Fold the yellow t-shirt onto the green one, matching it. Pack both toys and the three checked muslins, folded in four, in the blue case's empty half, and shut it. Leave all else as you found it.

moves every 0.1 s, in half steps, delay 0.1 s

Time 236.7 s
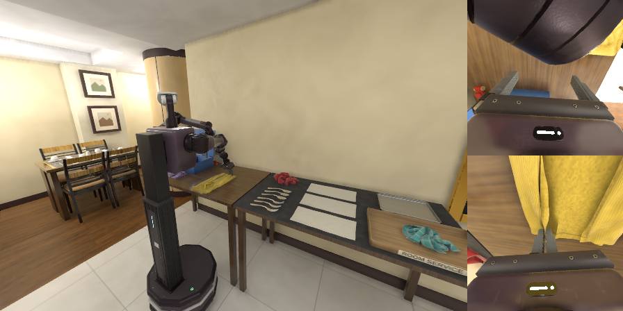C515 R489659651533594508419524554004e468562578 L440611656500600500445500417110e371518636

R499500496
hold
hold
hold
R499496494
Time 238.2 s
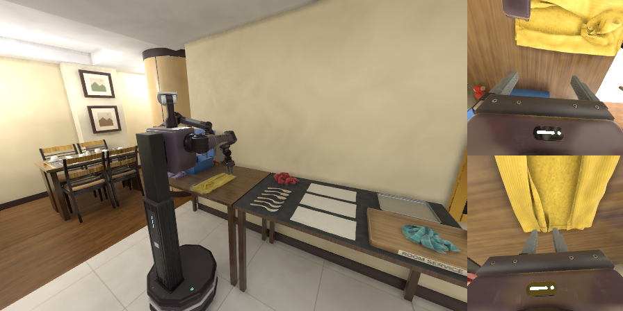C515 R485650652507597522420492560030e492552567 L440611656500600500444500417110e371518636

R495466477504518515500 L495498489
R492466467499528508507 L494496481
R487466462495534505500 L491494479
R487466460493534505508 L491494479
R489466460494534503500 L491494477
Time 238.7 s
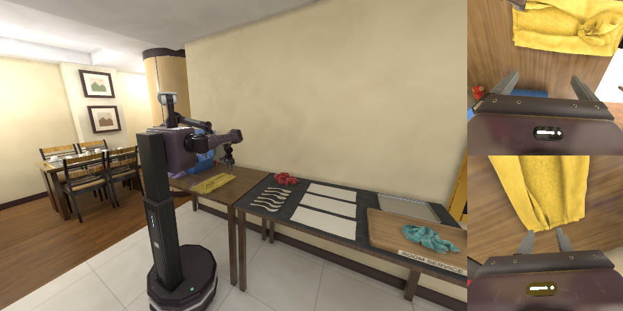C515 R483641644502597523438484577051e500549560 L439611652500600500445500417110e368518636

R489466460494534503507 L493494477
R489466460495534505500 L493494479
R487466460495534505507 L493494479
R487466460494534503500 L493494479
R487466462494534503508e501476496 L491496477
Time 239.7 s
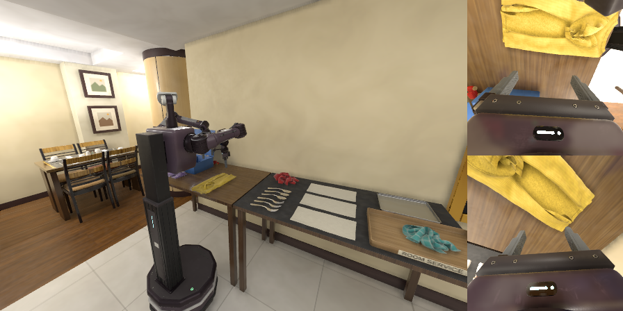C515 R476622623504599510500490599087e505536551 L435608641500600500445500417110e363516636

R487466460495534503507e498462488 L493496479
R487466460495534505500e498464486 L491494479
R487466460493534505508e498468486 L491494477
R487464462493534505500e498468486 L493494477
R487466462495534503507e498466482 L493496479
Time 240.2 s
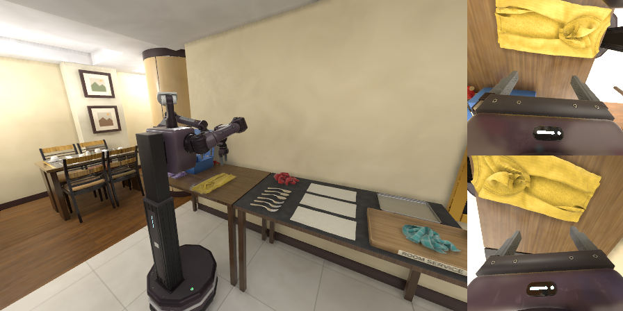C515 R473613613503600504533495594103e505525546 L433607635500600500445500417110e361515636

R487466460495534503500e497466479 L493496479
R487468464495530505500e496470481 L493496479
R491480477495518503500e497482490 L494496487
hold
hold
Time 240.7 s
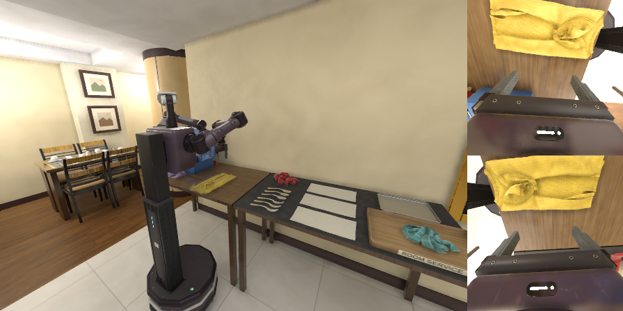C515 R470606605500600500555500583110e505519542 L432606631500600500444500417110e360515636

R500500500500500500500 L500498500
R495504495500500500478 L496498497
R480530483e495498507 L478502495
R466560471500500500460e496508514 L460506495
R458572466500500500460e502526518 L452508496
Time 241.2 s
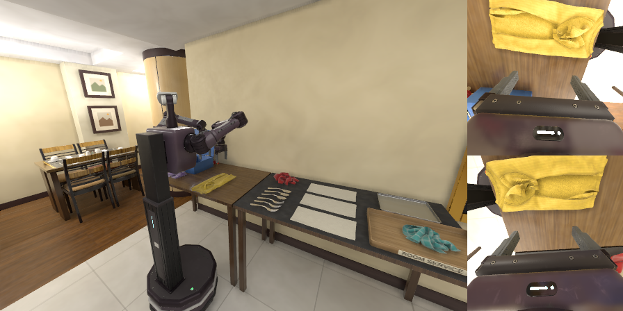C515 R468611603500600500555500583110e504519543 L429607631500600500445500417110e356515637

R458576466500500500460e503536523 L452508497
R460574466500500500460e500538526 L452508497
R460574466502500500460e498540528 L452508496
R458574464502500500460 L454508496
R458574464500500500460 L454508496
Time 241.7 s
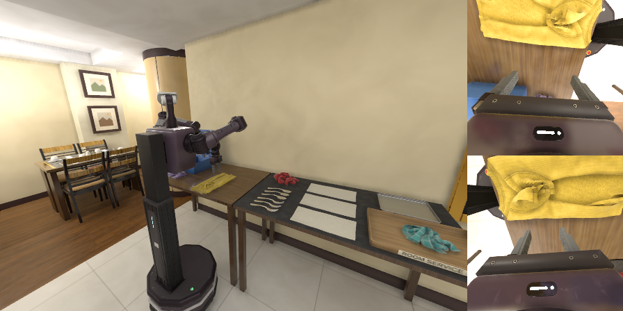C515 R456632594500600500555500583044e504530550 L416609631500600500445500417110e343518637

R460574466500500500463 L452508496e460506495
R462572469 L456506496
R477560479 L474504496
R491546493
R500542500e492522513
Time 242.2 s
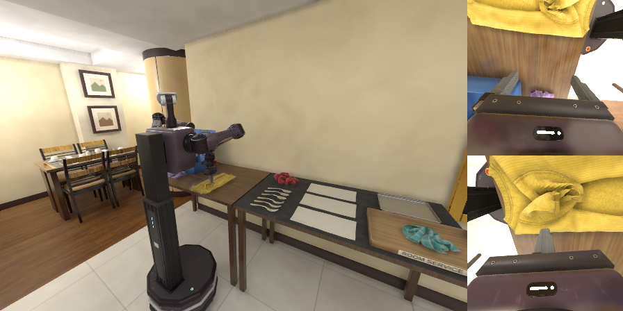C515 R447653587500600500555500583000e501543558 L405611631501600500445500417110e335519636

R498538502
R487522506
R478504511
R474496513
R474494515
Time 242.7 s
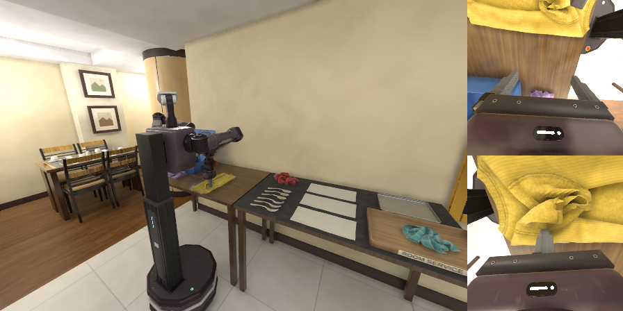C515 R444658590500600500555500583000e497546562 L406612630500600500445500417110e335519636

R478492515
R479490517
R479488517
R480488515
R481492518
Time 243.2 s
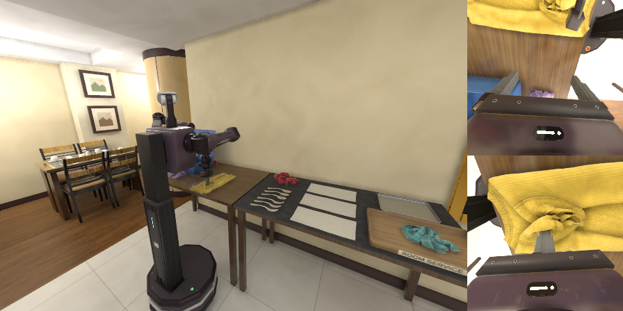C515 R437656595500600500555500583000e492546566 L406612631500600500445500417110e335519636

R480496515
R480500513
R480500513e478498515
R482500516
R482494514
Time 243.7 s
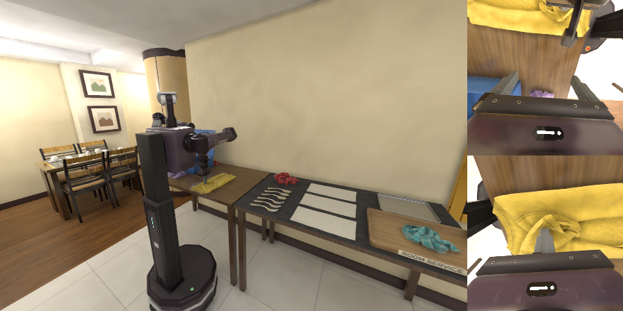C515 R432655600500600500555500583000e486547571 L406611631500600500444500417110e336519636

R491476507
R502456498
R507446493
R509444491500500500528 L503498494
R530448484 L513508482
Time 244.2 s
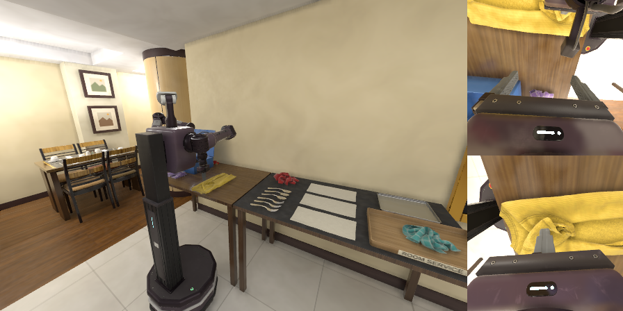C515 R431644601500600501555500583000e488541569 L406611630500600500444500417110e336519636

R552450475500500500540 L524518469
R565450470500500500540e552460446 L533520464
R565450470500500500540e546460444 L535520462
R563450470500500500540e545466439 L531520464
R561448470498500500540e545472435 L529520466
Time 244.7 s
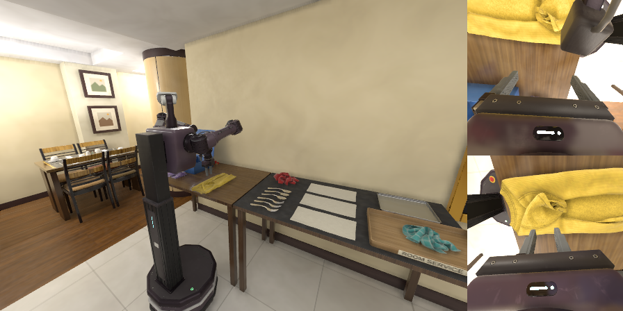C515 R446632595500600501555499583051e502530553 L413617622500600500444500417110e348520639

R561448470498500500540e539472433 L531520464
R556454473500500500537e531474436 L529518466
R537472483 L517512478
hold
hold
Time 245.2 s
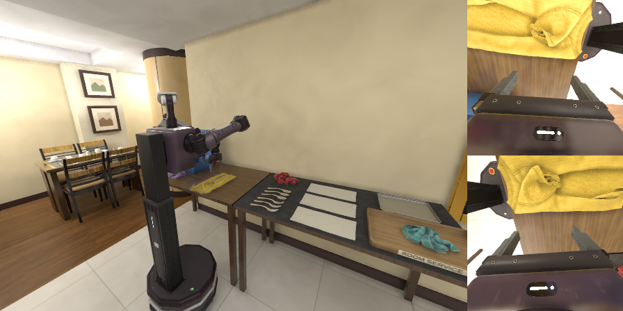C515 R459621588499600501555500583110e509525540 L420621615500600500445500417110e357521639

hold
hold
hold
R500500500 L498498498
R498500502
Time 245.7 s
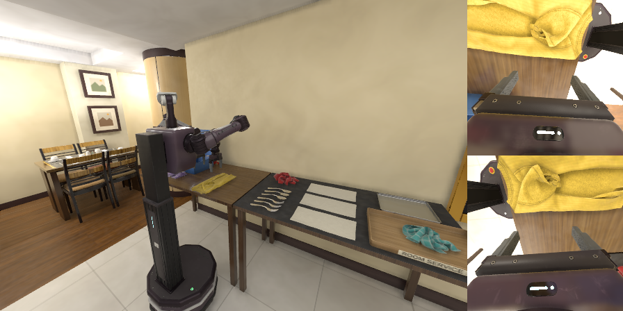C515 R459621589500600500555500583110e508525541 L420621615500600500445500417110e357521639

hold
hold
hold
hold
B492500500
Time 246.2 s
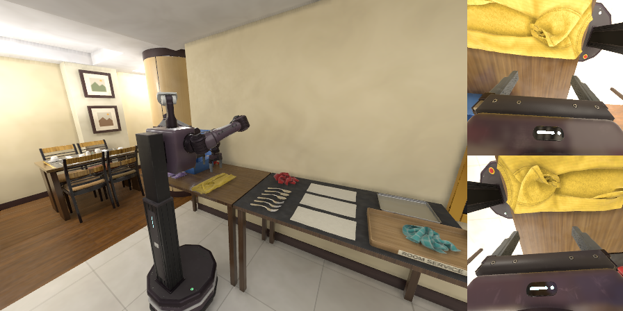C515 R459621589500600500555500583110e508525541 L419621615500600500445500417110e356521639

B477500501
B463500502
B456500503
B457500502
B468499501
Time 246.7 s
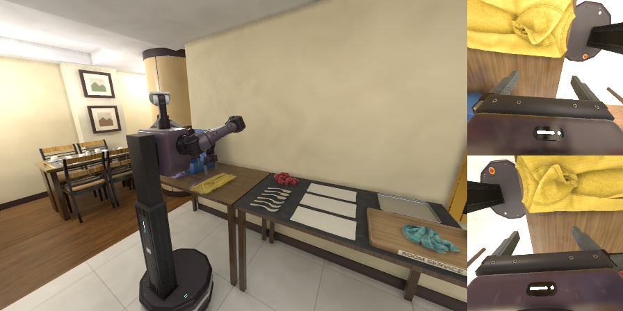C515 R447620573500600501555499584110e498525526 L407621599501600501445501416110e345521623

B485499501
hold
hold
hold
hold
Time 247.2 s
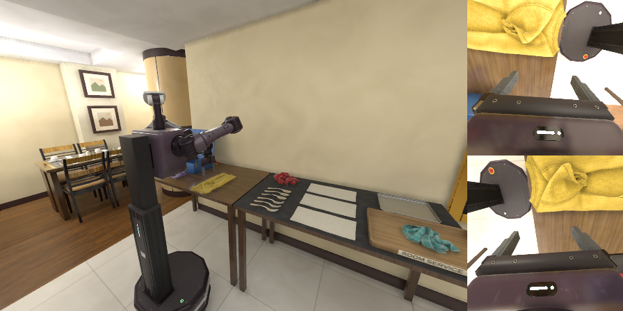C515 R447622572499600500555501584110e496525523 L407622598500600499445499416110e343521620

hold
hold
hold
hold
hold
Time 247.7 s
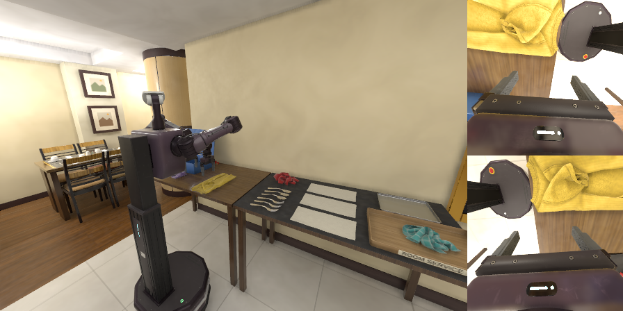C515 R446621571500600500555500584110e496525523 L406621597500600500445500416110e343521620

R492532497508500501484 L501532492503500494484
R485566494514500500467 L502566484506502487467
R483578494516500500500 L504576482506502485500
R482578496516500500460 L506576485506500485460e516544512
R484578496516500500460e500546518 L506576485508502485462
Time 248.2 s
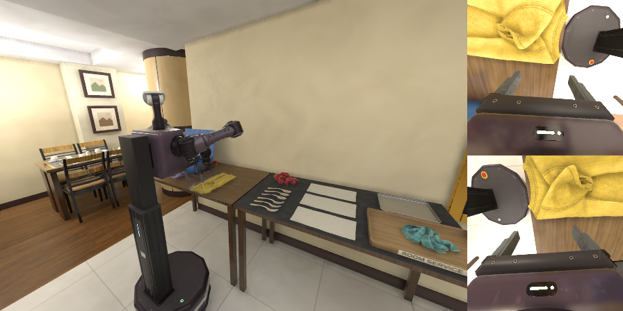C515 R443637570500599511555491583101e497535526 L408638594510599504445509417084e346530623

R485576494516500500460 L506576485508502485460
R483574494518500500460 L504576482506500485500
R485570494516498500472 L504570484506500485500e492578511
R490542497 L501540492e485560508
R496512497504500499500 L499512496e490520501
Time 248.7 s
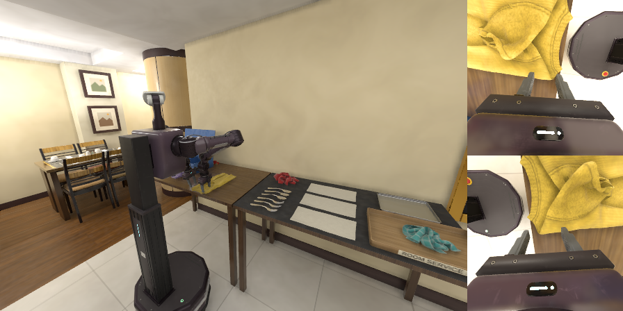C515 R439656570500597524554480582045e497548529 L409656590523597509446520418044e347547626

hold
R500498498500500500500
hold
L500498500
hold
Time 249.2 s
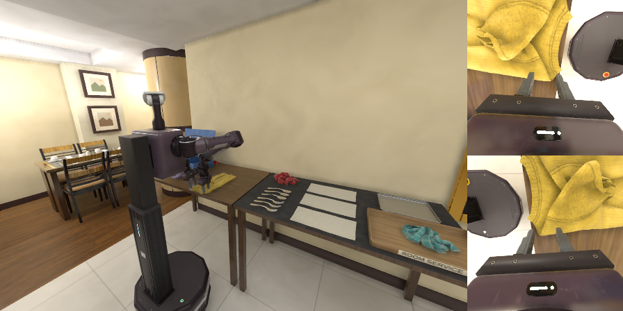C515 R439656570500597525554479582044e497548529 L409656590523597509446520418044e347547626

hold
hold
R498506498 L498506498
R498514498 L496514497e492524503
R500518498 L496518497e487532504
R500518498 L496518497e490528501
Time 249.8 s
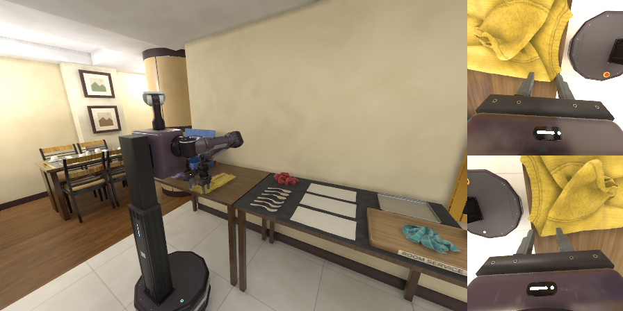C515 R439659570500597525554479582044e497550529 L409659590522597509446520418044e346551626

R498518498 L497518495
R498516498 L499516496
R500508498 L498508498
R500502498 L498502498
hold
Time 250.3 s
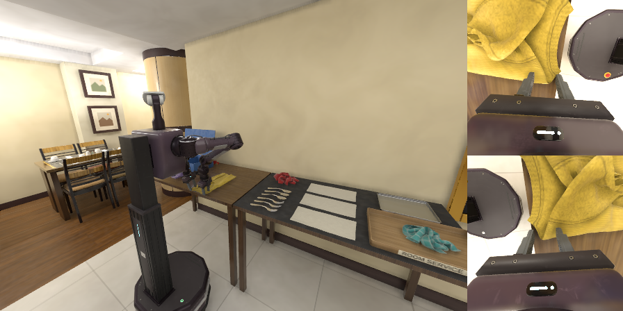C515 R439662570500597525554479582044e497552530 L408662590523597509446521418044e345554626

hold
R500502498498500502493 L498502498498502500490
R500504498498500502486 L498502498498502502490
R500504498498500502500 L498504498498500502490
R500504498498500502500 L502502500498498502490
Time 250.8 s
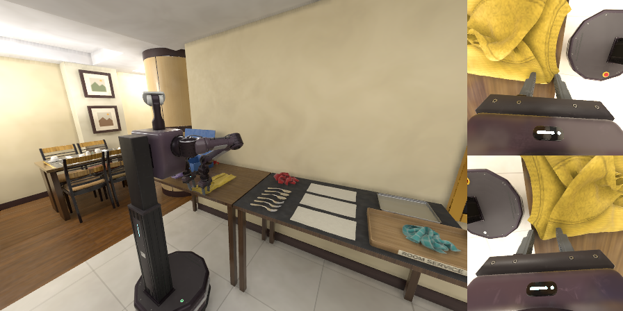C515 R439662570499597523554481582044e497552529 L408662589522597507445518418034e345554626

R500504498498500502500 L502502502
hold
hold
R505500505502500498490 L502502502500500500490
R505502505502500498490 L503502505500500498494
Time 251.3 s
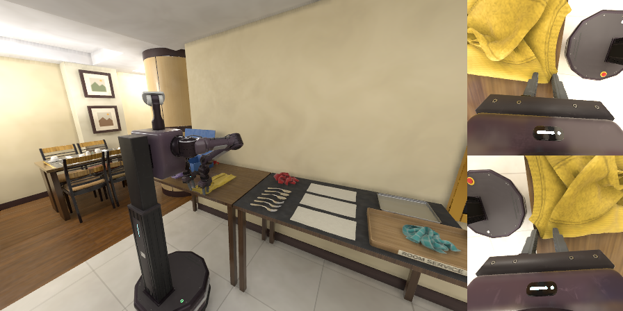C515 R439662569498598522554483582021e497552529 L408662590521598506446517418025e345554626

R502502502500500500503 L504502503500500498490
R500498498 L500498498500500500500
L497498495500500500509
R498500498
hold
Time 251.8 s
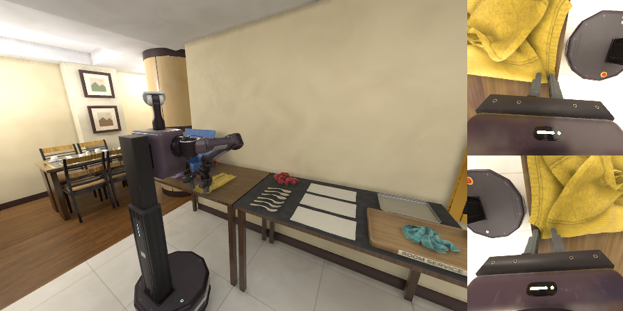C515 R439662570497598521554483582024e497552529 L408662590521598506446517418015e345554626

hold
R500488500500500500476 L502488500500500500477
R502478502 L504476503
R503472505 L503472505
R504472503 L503474505
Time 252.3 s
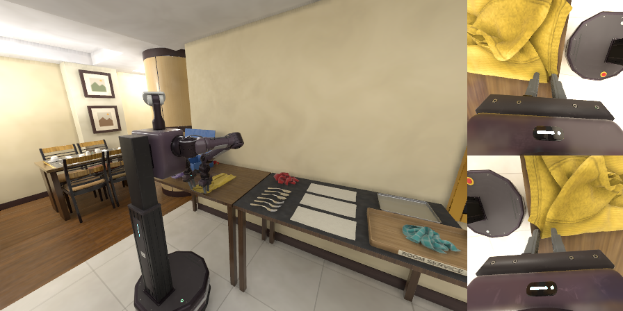C515 R440659570498598522554483582014e498550528 L409658591521598506446517418011e344552626

R503472505 L504474503
R502476502 L504474503502500502500
R500484500 L504484503
R500494500
hold
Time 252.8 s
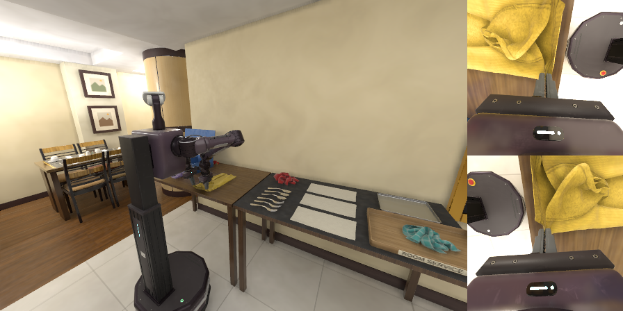C515 R440654571497598521554483582002e499547527 L410654592520598507446517418002e344549626

R500500500502500498500 L498498498
hold
R498500498500500500500
hold
hold
R504486503 L503486505500500498500
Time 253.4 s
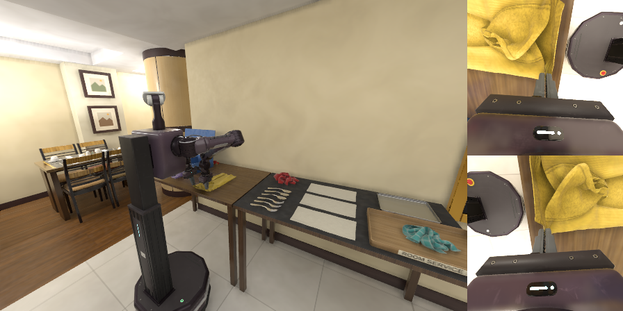C515 R440654571498598522554483582002e498547527 L410654592520598507445517418002e344549626

R509466511502500498500e501476494 L509466511502500498500
R510454515e501466492 L512456516502500498500e498466498
R510454515502500498500e501470490 L512454518502500498500e496468497
R512456516e501472490 L512454516502500498500
R512456516502500498500 L512456516502500498500
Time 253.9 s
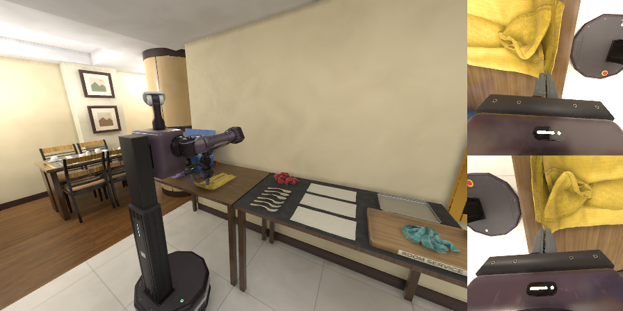C515 R443644575499597524554481582002e499539524 L412644596522597508446519418002e342542626

R515454522500500500500 L517456523500500502500
R520456529494500503500 L522456531495500505500
R524456534491500507500 L526456534491500507500
R526456534491500507500 L527456536489500507500
R524456534491500507500 L526456534489500507500
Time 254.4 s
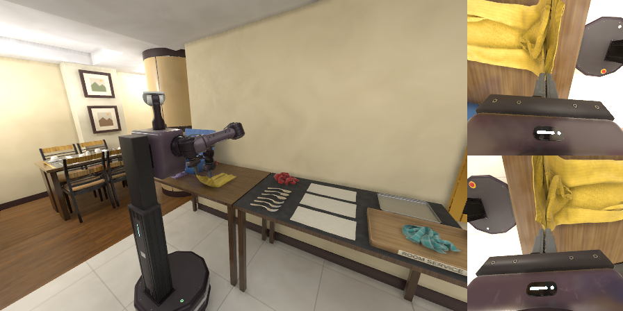C515 R448632583496598519555486583002e499533521 L418632604519598504445514418002e341536625

R524456534489500505500 L524456534491500505500
R515468522494500503500 L515468522494500503500
hold
R500498500 L500498500
hold
